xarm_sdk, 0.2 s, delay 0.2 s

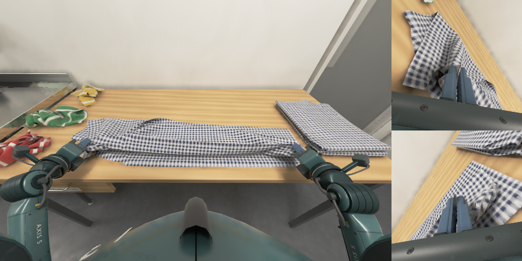R 429 -369 898, 94 -11 -32, -28 -76 -59, 4. L 454 414 900, 94 9 -32, 27 -77 58, 4. Base. Head 0 43. Camera 112 0 1281, 73 0 -68, 0 -100 0
right.set_servo_cartesian([428.5, -368.6, 898.2, -118.4, -48.2, -74.5])
right.set_gripper_position(34)
left.set_servo_cartesian([453.5, 414.5, 899.5, 118.9, -48.1, 72.9])
left.set_gripper_position(29)
base.move(0.0, 0.0, 0.0)
head.move(0.1, 43.1)

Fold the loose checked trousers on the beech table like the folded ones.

right.set_servo_cartesian([395.2, -368.2, 874.2, -119.3, -48.6, -74.3])
right.set_gripper_position(14)
left.set_servo_cartesian([428.9, 414.3, 875.2, 119.0, -48.1, 72.9])
left.set_gripper_position(11)
base.move(0.2, 0.0, 0.0)
